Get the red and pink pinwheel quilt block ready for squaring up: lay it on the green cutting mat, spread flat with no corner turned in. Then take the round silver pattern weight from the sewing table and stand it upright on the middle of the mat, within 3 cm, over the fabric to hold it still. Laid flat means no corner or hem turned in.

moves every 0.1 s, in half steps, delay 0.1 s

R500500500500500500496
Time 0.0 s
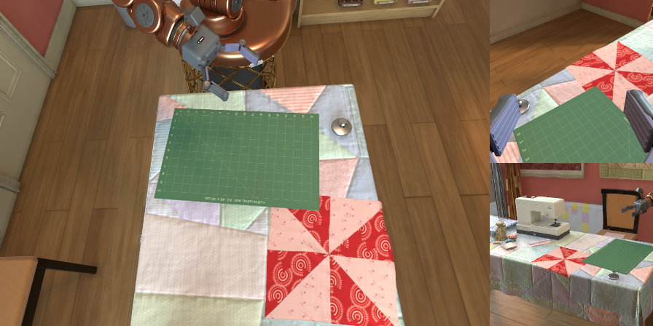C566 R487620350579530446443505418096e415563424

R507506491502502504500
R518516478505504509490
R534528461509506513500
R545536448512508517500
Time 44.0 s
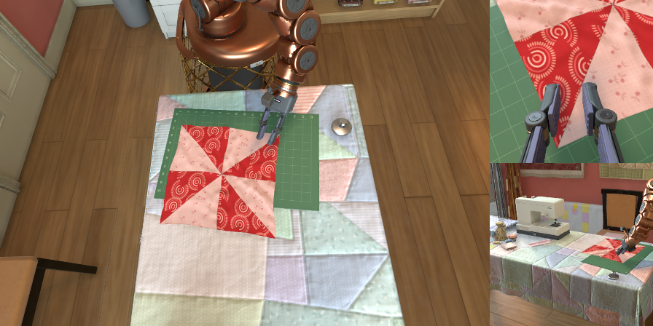C566 R499678348466574442414500551022e486584385

R502528502
R509512509502500498500
R520504520504500498500
R533504531506500497500e517498510
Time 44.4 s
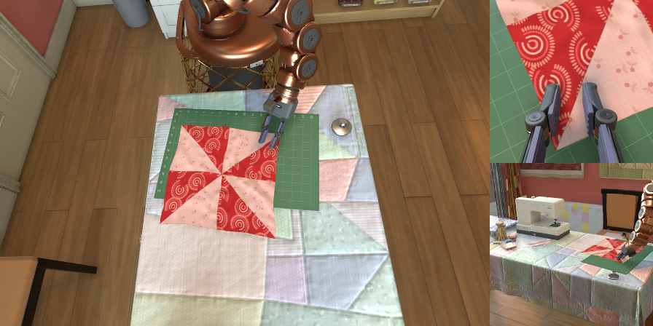C566 R500684349466574442414500551022e488588383

R542504542509500495500e521498512
R548504547511500493500e521502512
R548504547511498493500e533490517
R546504547511498495500e544482520
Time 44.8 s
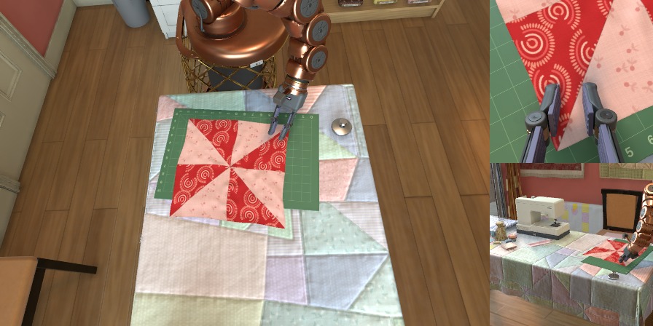C566 R508684356468578446414500551022e492588386

R544504544511500495500e537486518
R533504535
R522504522504500496500
R511504511
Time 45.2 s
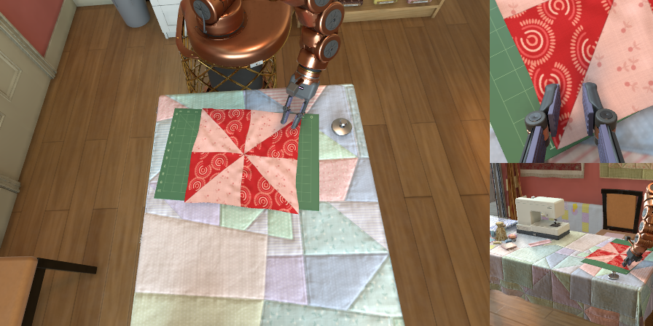C566 R517684365471582451414500550022e500586390

hold
hold
hold
R500484500
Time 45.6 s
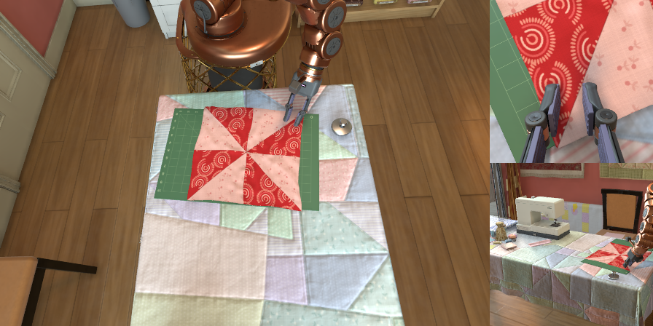C566 R518684366471582451414500550022e500586390

R502462500502498500500
R512440499500492500500
R524434496498486500509
R539450496494476499500
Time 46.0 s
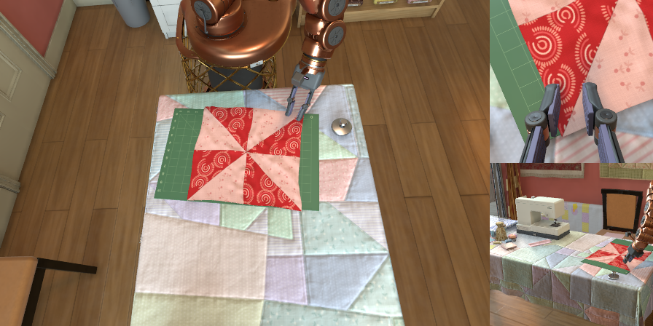C566 R520675366473583450412500547022e497581392

R551472493492466501514e524470526
R557488493492462501500e534478525
R557494491492464501508e532484523
R559496494492462499500e530488521
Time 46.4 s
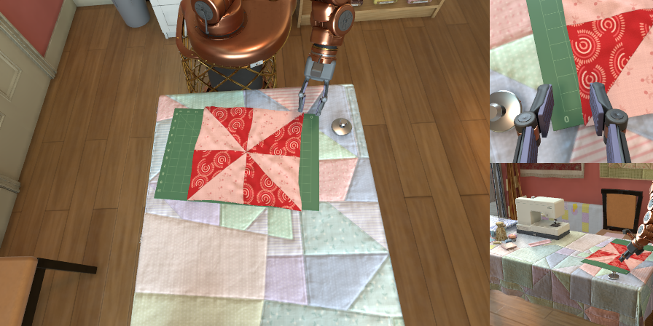C566 R530670365485580441403500525037e500575397

R559496494492462499507e528488521
R557498493492462499500e526488519
R555500495494462499505e524490518
R551500497494466499500
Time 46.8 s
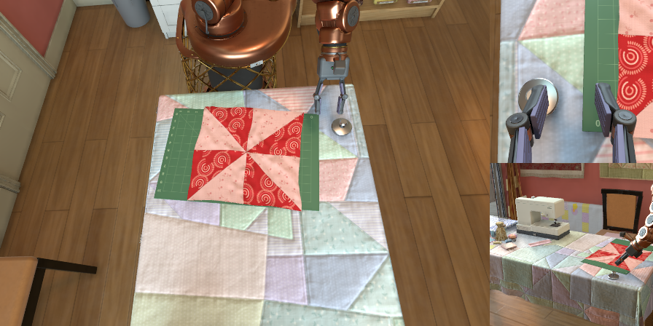C566 R543669363501576435400500499047e507573401

R543500496494470499500
R532500499496478500500
R518500500498486500500
R508500501500492500500
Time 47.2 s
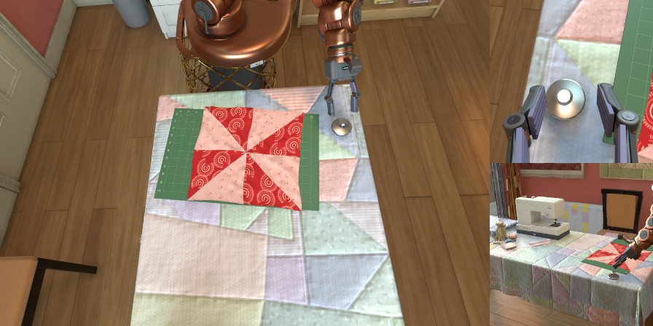C566 R551669363513573433402499480050e511572404

R502500500
hold
hold
R502514496500500500497
R505530492500500500491
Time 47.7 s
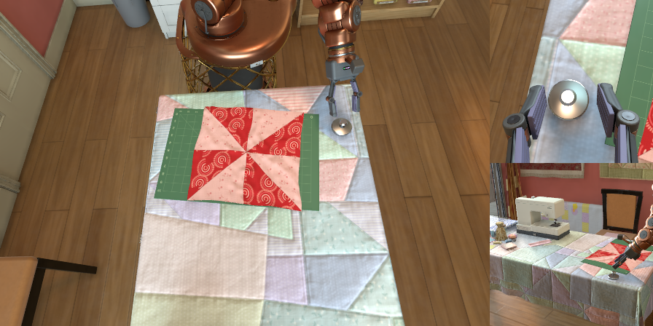C566 R552669363515573434402499478050e512572404

R505540490
R503540490500500500495
R503534490
R503524492
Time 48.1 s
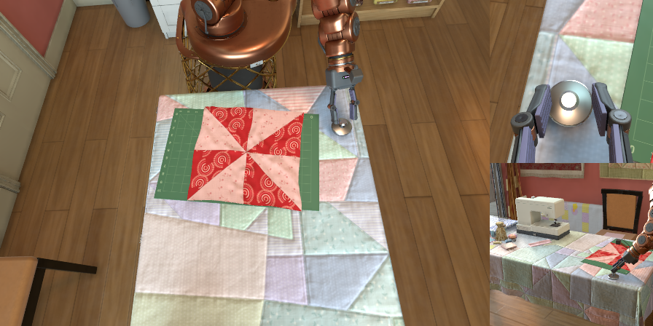C566 R553677361514574434402499478038e515578400

R500512496e508508497
hold
hold
R500500500500500498462
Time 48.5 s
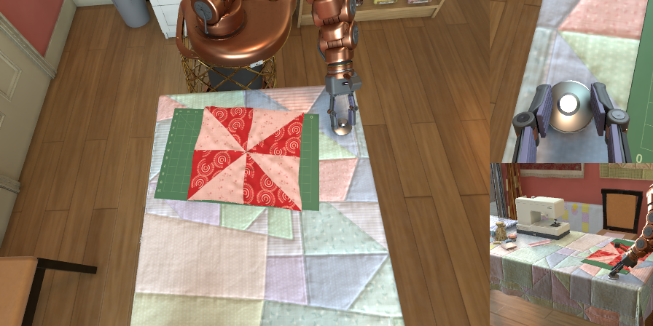C566 R553680360514573434402499478038e517581399

hold
R500500500500500500500
hold
hold
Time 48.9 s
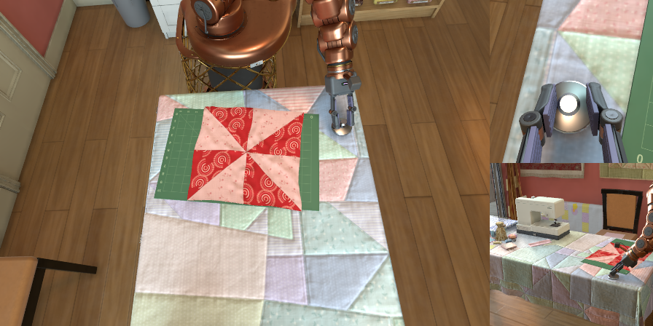C566 R553680360515573434402500478025e516581399

hold
hold
hold
hold
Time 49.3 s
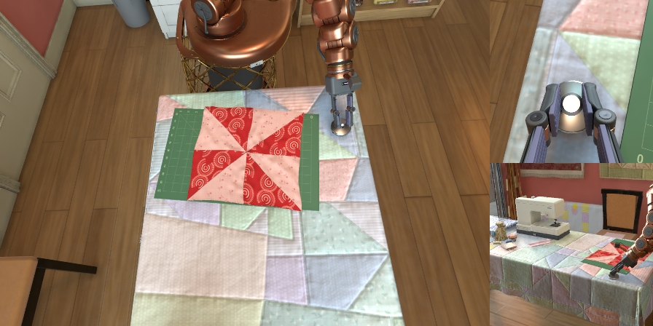C566 R553680360515573434402500478020e517581399

hold
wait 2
R500498500
R500486500
R500472500
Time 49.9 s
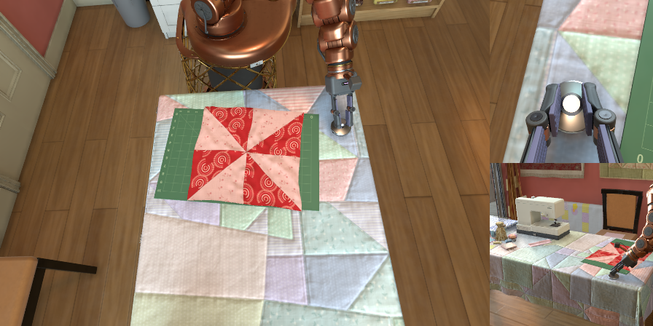C566 R553680360515573434402500478020e517581399

R500468500
R500472500
R500484500
hold
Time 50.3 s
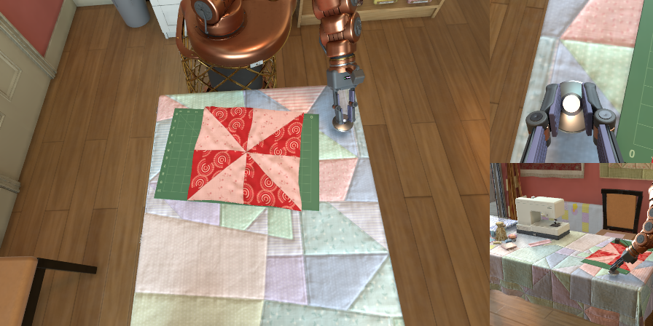C566 R553674360515573434402500478020e514576401

hold
hold
R482488496500506500500
R463478490500512500500e478482502
R441472484500522500500e464480499
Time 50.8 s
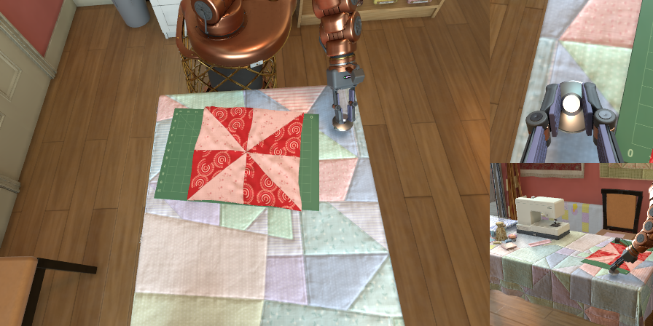C566 R552673359514573433402500479020e513575401

R424472479500530500500e455484492
R406478473500534500500e447490483
R400488472500536502500e448498477
R398498472500538502500e450506473
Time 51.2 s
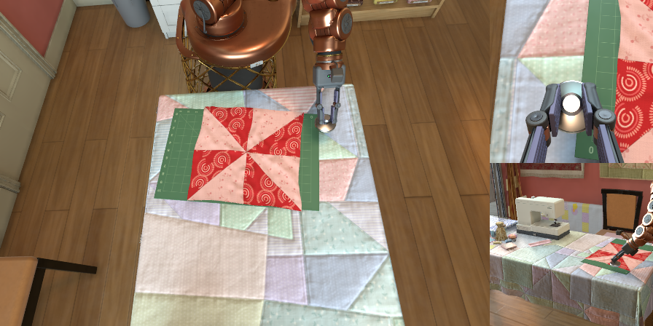C566 R537668355501573432400500498020e503572399

R396500472498540502500e450508475
R396500472500540502500e450508475
R396498472500540502500e448508475
R396496472500538502500e446506475
